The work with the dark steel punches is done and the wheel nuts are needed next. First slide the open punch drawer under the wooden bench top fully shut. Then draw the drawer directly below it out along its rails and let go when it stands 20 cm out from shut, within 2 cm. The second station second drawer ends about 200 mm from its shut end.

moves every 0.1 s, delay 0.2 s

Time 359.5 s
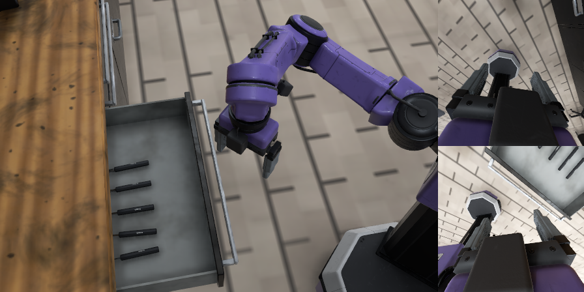C557 R511689367500600500417500556094e542675433 L581702270500600500417500556094e665645266

hold
R500497500 L500497500
R500491500e500491500 L500491500e500491500
R500482500e500482500 L500482500e500482500
R501473500e500474500 L500473500e500474500
R501467500e500469499 L501468500e500471501
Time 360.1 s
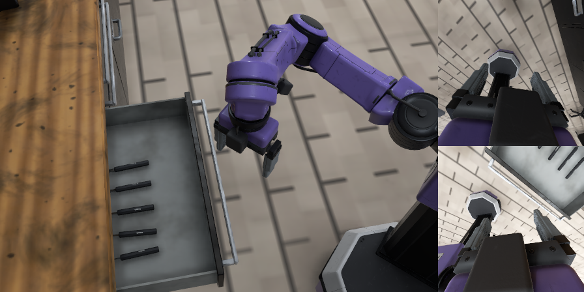C557 R510685367500600500417500556094e542673433 L581698270500600500417500556094e665642266

R501467500e500469499 L501468500e500471501
R500470500e500471500 L501470500e500472501
R500473500e500474500 L500473500e500474500
R500477500e500477500 L500477500e500475499
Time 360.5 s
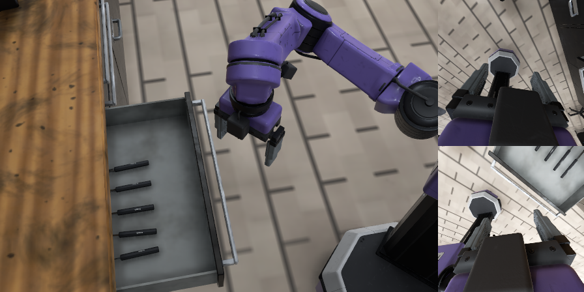C557 R511674367500600500417500556094e542662433 L582687270500600500417500556094e665632266

R500485500e500483501 L500485500e500480498
hold
hold
hold
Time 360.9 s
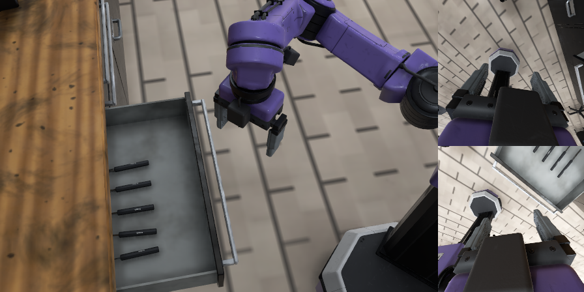C557 R511669367500600500417500556094e542655433 L581682270500600500417500556094e665625266

hold
hold
hold
R501504499501499502496
R502510497502498504485
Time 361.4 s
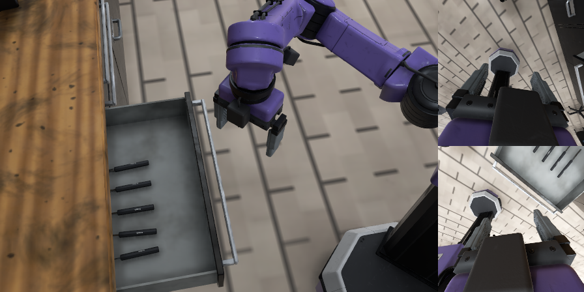C557 R511669367500600500417500556094e542655433 L581682270500600500417500556094e665625266

R503519494504496507500
R503527491505494510485
R504536489507492514500
R505542488508491516485
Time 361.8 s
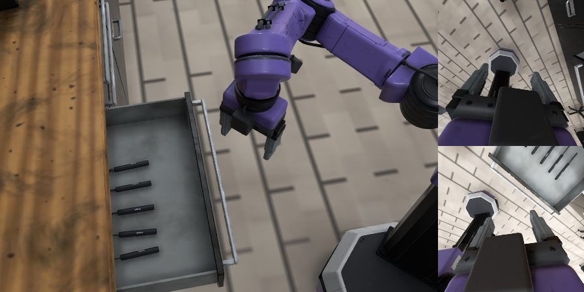C557 R511675365492600504416492553064e542657434 L581682270500600500417500556094e665625266

R505545488509491518500
R504545488509491518485
R504545489509491518500
R503545489509490518485
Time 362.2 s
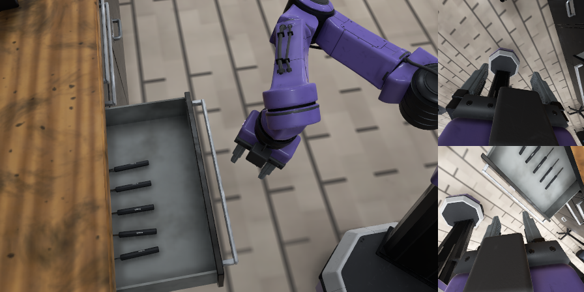C557 R513690361471595512415469542034e542660434 L581682270500600500417500556094e665625266

R503546490509490518500
R503546490509490518481
R502546491509490517500
R502545492509490517500
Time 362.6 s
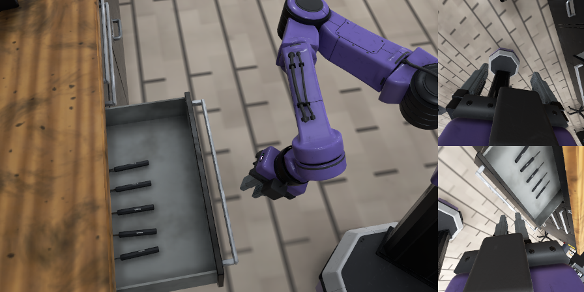C557 R514709357447583518421444525000e540661432 L581682270500600500417500556094e665625266

R501545493509490518500
R501545494509491518500
R500546494509490518500
R500545495509491517500
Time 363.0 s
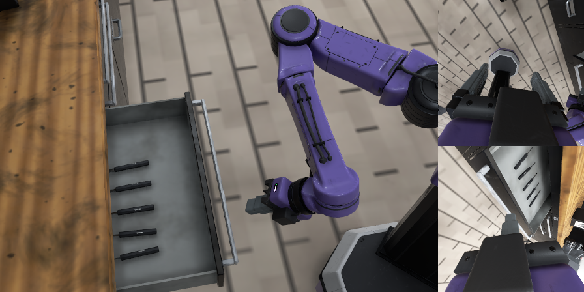C557 R514723355430569519431428511000e534666424 L581682270500600500417500556094e665625266

R500542497509491516500e491530475
R500536498508492514500
R500527499506494511500
R500518499503496508500
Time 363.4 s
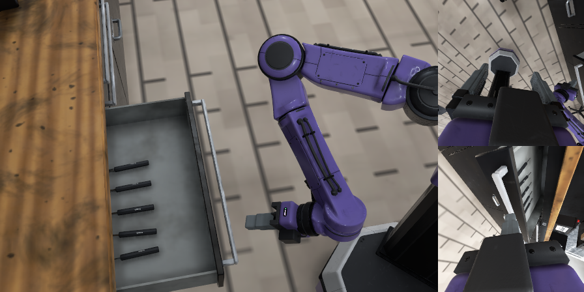C557 R514738353416552517447416496000e531675415 L581682270500600500417500556094e665625266

R500510500502498504500
hold
hold
hold
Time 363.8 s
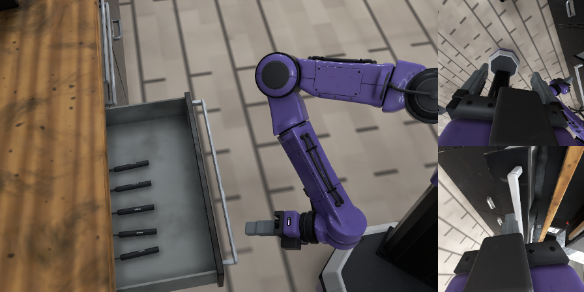C557 R514743353412545516453412491000e530679412 L581682270500600500417500556094e665625266

R498500500
R494500499499500500500
R488500498
R481500497
R473501495
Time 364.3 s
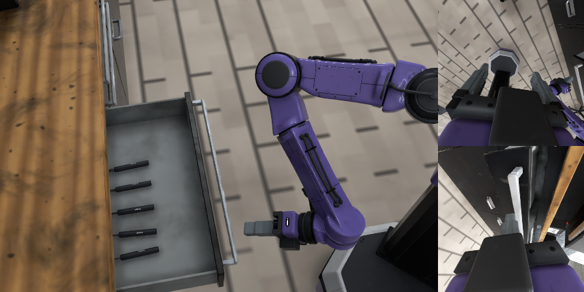C557 R512743353412546515453412492000e530679412 L581682270500600500417500556094e665625266

R466500494
R458500492
R449500490
R443500489
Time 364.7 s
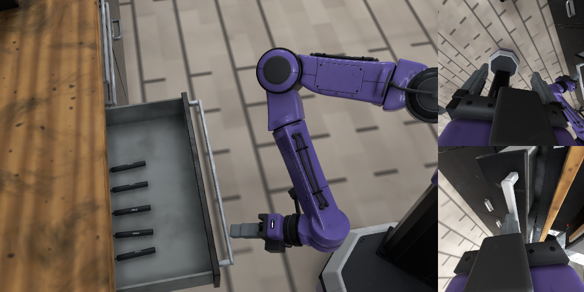C557 R502743351413546516452412492000e530677413 L582682271500600500417500556094e665625266

R441500489
R441500490
R442500490
R442500490
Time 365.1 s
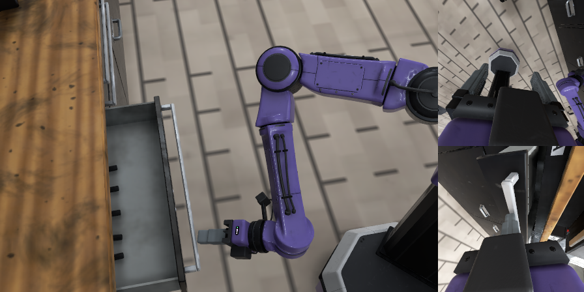C557 R480743347413546516452412492000e530677412 L582682270500600500417500556094e665625266

R443500490e497509486
R447500490e498510487
R453500492
R462500493
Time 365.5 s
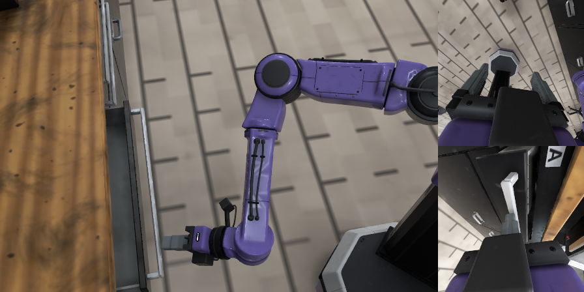C557 R460743343413546516452412492000e528679407 L582682270500600500417500556094e665625266

R469500494
R477500496
R484500497
R491500498
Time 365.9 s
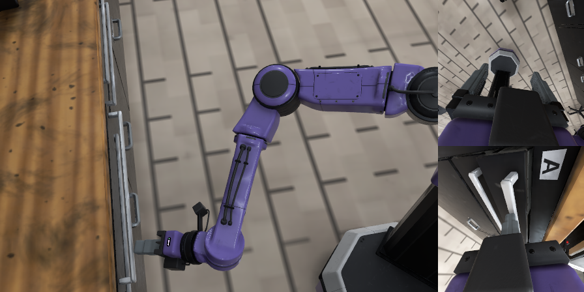C557 R450743341413546516453412492000e528682403 L582682270500600500417500556094e665625266

hold
hold
hold
R498500499
R496500499
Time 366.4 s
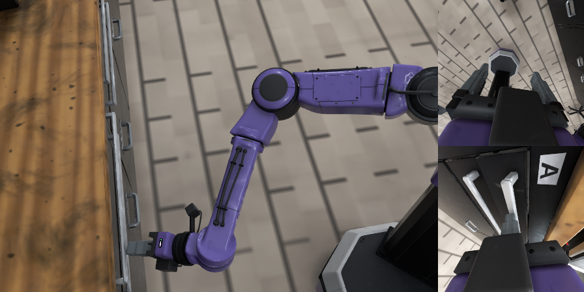C557 R448743341412546516453412492000e528682402 L582682270500600500417500556094e665625266

R494500499
R492500498
R492500498
R493500499
R500500500
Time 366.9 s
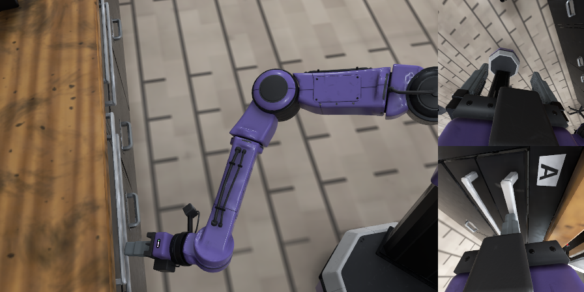C557 R446743340412546515453412492000e528682400 L582682270500600500417500556094e665625266

hold
hold
hold
hold
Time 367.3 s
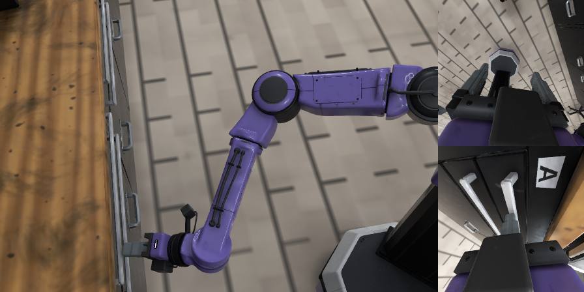C557 R446743340412546515453412492000e528682400 L581682270500600500417500556094e665625266

hold
hold
R504501501
R508502501500500500510
R514506501
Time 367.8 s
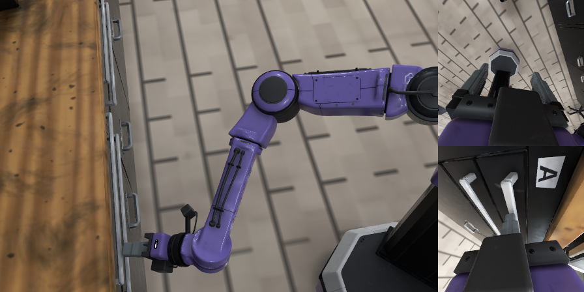C557 R446743340412546515453412492000e528682400 L581682270500600500417500556094e665625266

R518511501500500500512
R517522499
R512531497501500500518
R501539496
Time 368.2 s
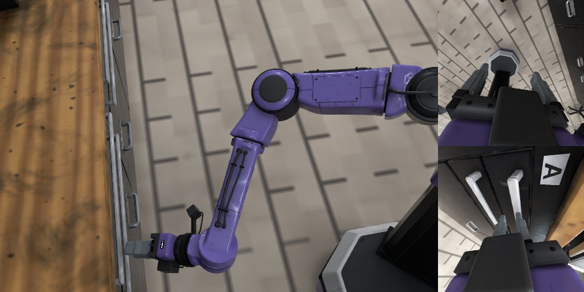C557 R451745341412546515453412492022e528683401 L581682270500600500417500556094e665625266

R491541495
R482538497e507528478
R477533499e510531480
R476526502e511529484
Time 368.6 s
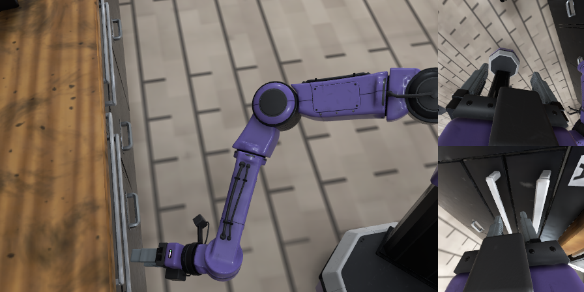C557 R450760339412545516453412491040e529690394 L581682270500600500417500556094e665625266

R478520504e510522485
R483513503e507514488
R488508502e505509491
R493503501
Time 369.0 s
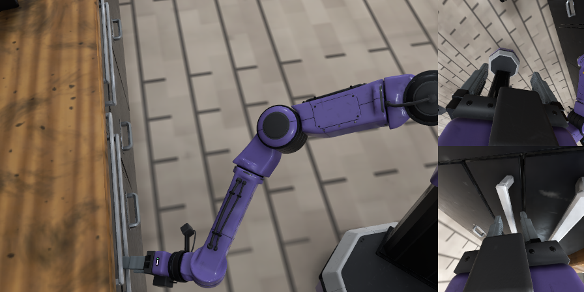C557 R443768340412546516453412491040e533699388 L581682270500600500417500556094e665625266

hold
hold
hold
hold
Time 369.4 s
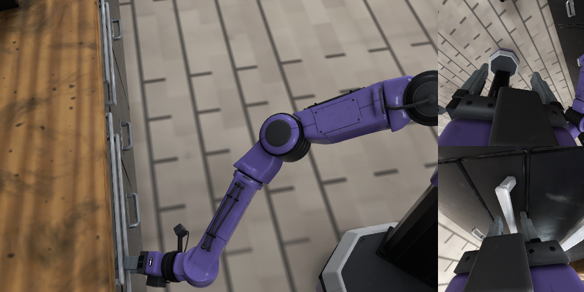C557 R440770340412546516453412491040e533700387 L581682270500600500417500556094e665625266

R501500500500500500460
hold
hold
hold
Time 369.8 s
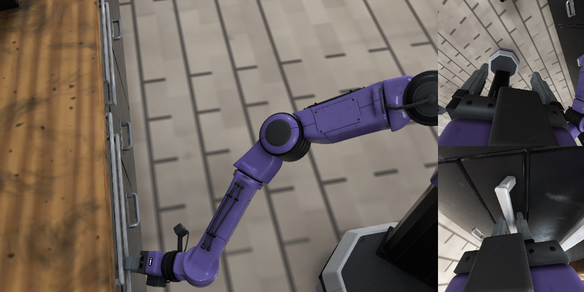C557 R440770340412546516453412491020e533700387 L581682270500600500417500556094e665625266

R502499500
R505499501
R511499502
R518499503
R527500504e500498518
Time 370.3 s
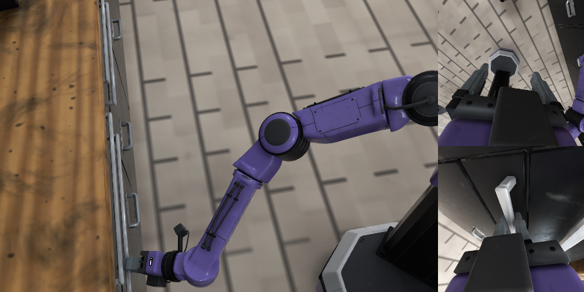C557 R441770340412546516453412491020e533700388 L581682270500600500417500556094e665625266

R534500506e501499522
R538500507e502499524
R543500508e503497525
R546500508e503496524
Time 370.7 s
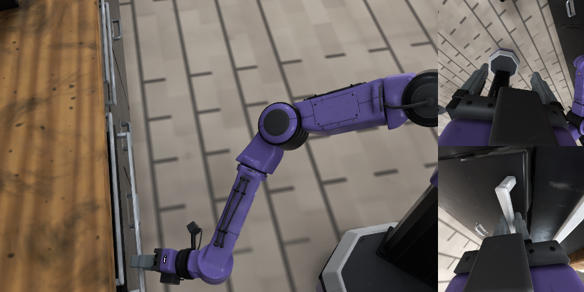C557 R451770342412545516453412491020e533699396 L581682270500600500417500556094e665625266

R549500509e503496521
R550500509e503497519
R550500509e503497516
R547500508
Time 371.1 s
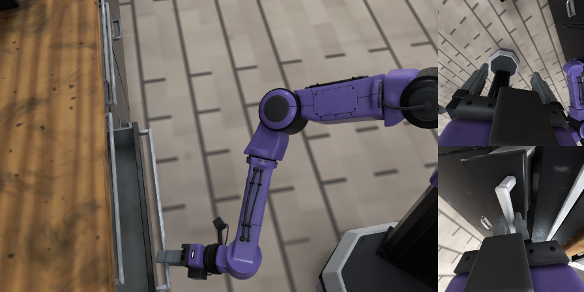C557 R470769346412545516453412492020e534697404 L581682270500600500417500556094e665625266

R543501508
R537501507
R531501505
R524501504
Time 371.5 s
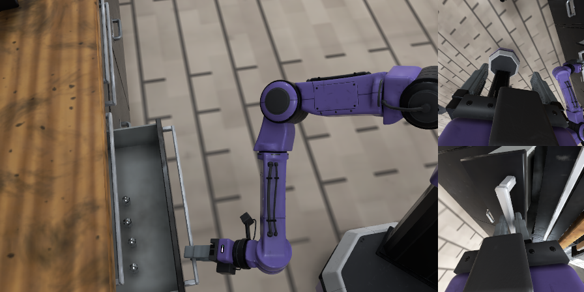C557 R483769348412545516453412492020e535696408 L581682270500600500417500556094e665625266

R518501503
R512501502
hold
hold
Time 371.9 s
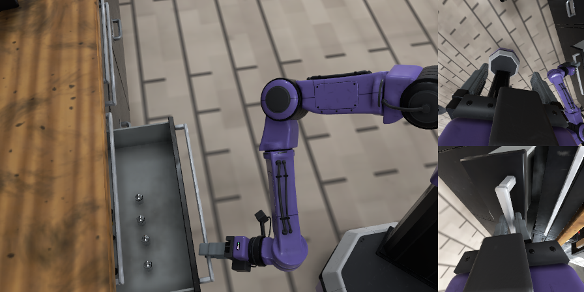C557 R489769350412545516454412492020e535695409 L581682270500600500417500556094e665625266

hold
R500500500500500500500
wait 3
R500500500500500500526
hold
hold
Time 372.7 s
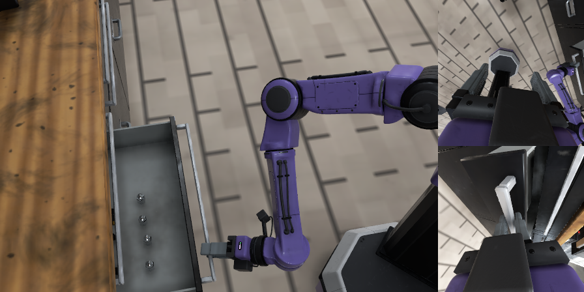C557 R489769350412545516453412492035e535695409 L581682270500600500417500556094e665625266

hold
R501499500
R505498499
R511496499501500499500
R520492497
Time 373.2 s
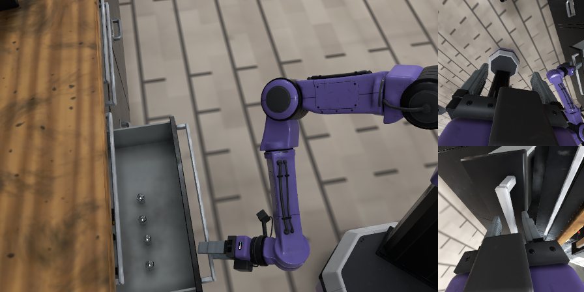C557 R490769349412545516453412492046e535695409 L581682270500600500417500556094e665625266

R527487496
R531484494
R532483494
R527486495
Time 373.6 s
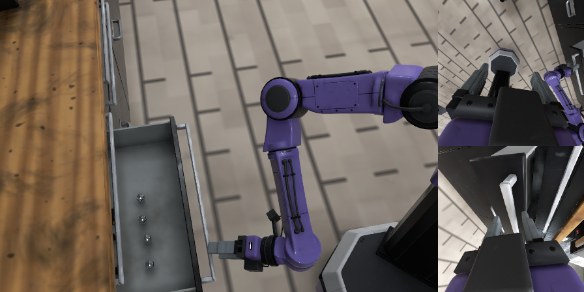C557 R498766348413546516452413491046e534694409 L581682270500600500417500556094e665625266

R520489496
R511494498
R505497499
hold
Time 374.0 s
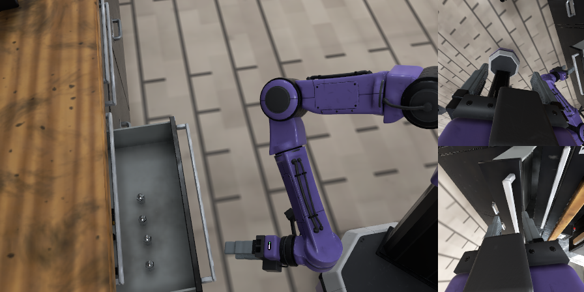C557 R506761347412546516453412491046e534694408 L581682270500600500417500556094e665625266

hold
hold
hold
hold
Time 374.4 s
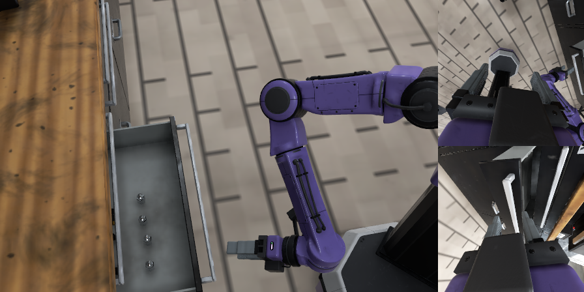C557 R507761347412546516453412491046e534694408 L581682270500600500417500556094e665625266

hold
hold
hold
hold
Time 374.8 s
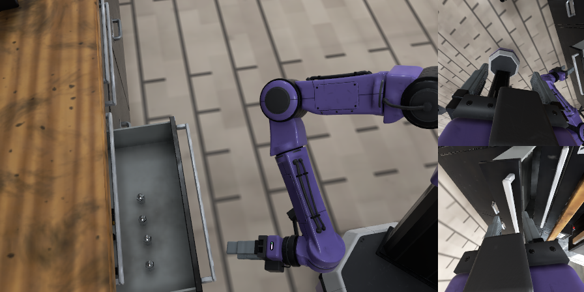C557 R507761347412546516453412491046e534694408 L581682270500600500417500556094e665625266

hold
hold
hold
hold
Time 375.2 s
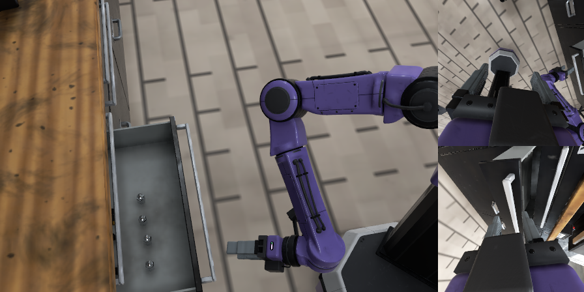C557 R507761347412546516453412491046e534694408 L581682270500600500417500556094e665625266

done
